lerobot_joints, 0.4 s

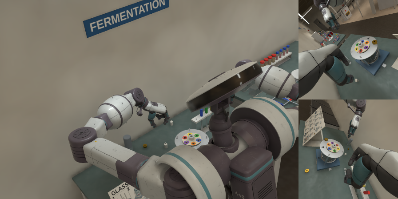R joints -10 69 33 117 96 -74 -33, 477 -489 329, 0 0 -100, 67 74 0, 6, tips 24 39 133, 26 77 135, 8 54 93. L joints 98 18 -95 84 114 -54 -59, 658 -173 281, 9 -6 -99, 37 93 -2, 24, tips 21 -27 153, 22 -89 155, 9 -54 93. Torso joints 543. Base. Camera -489 624 1378, 70 -46 -55, -61 -79 -12
{"right_j1.pos": -10.3, "right_j2.pos": 68.7, "right_j3.pos": 32.5, "right_j4.pos": 116.8, "right_j5.pos": 95.6, "right_j6.pos": -74.3, "right_j7.pos": -33.3, "right_grip.pos": 5, "right_thumb_x.pos": 23.7, "right_thumb_y.pos": 39.3, "right_thumb_z.pos": 133.2, "right_index_x.pos": 26.4, "right_index_y.pos": 76.8, "right_index_z.pos": 135.1, "right_middle_x.pos": 8.5, "right_middle_y.pos": 54.1, "right_middle_z.pos": 92.8, "left_j1.pos": 97.9, "left_j2.pos": 18.2, "left_j3.pos": -94.7, "left_j4.pos": 83.9, "left_j5.pos": 114.2, "left_j6.pos": -54.4, "left_j7.pos": -58.6, "left_grip.pos": 20, "left_thumb_x.pos": 21.0, "left_thumb_y.pos": -27.2, "left_thumb_z.pos": 153.2, "left_index_x.pos": 22.0, "left_index_y.pos": -88.7, "left_index_z.pos": 154.8, "left_middle_x.pos": 8.9, "left_middle_y.pos": -54.2, "left_middle_z.pos": 92.6, "t1.pos": 543.0, "forward.pos": 0.0, "left.pos": 0.0, "turn_left.pos": 0.0}

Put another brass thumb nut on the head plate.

{"right_j1.pos": -10.2, "right_j2.pos": 68.6, "right_j3.pos": 32.8, "right_j4.pos": 116.9, "right_j5.pos": 95.7, "right_j6.pos": -74.4, "right_j7.pos": -33.2, "right_grip.pos": 5, "right_thumb_x.pos": 23.8, "right_thumb_y.pos": 39.3, "right_thumb_z.pos": 133.2, "right_index_x.pos": 25.8, "right_index_y.pos": 77.0, "right_index_z.pos": 135.6, "right_middle_x.pos": 8.4, "right_middle_y.pos": 54.7, "right_middle_z.pos": 92.4, "left_j1.pos": 95.5, "left_j2.pos": 16.3, "left_j3.pos": -98.7, "left_j4.pos": 75.9, "left_j5.pos": 107.2, "left_j6.pos": -44.7, "left_j7.pos": -46.4, "left_grip.pos": 20, "left_thumb_x.pos": 21.2, "left_thumb_y.pos": -27.1, "left_thumb_z.pos": 153.2, "left_index_x.pos": 21.9, "left_index_y.pos": -88.8, "left_index_z.pos": 154.8, "left_middle_x.pos": 8.9, "left_middle_y.pos": -54.2, "left_middle_z.pos": 92.7, "t1.pos": 542.1, "forward.pos": 0.0, "left.pos": -0.1, "turn_left.pos": 0.0}
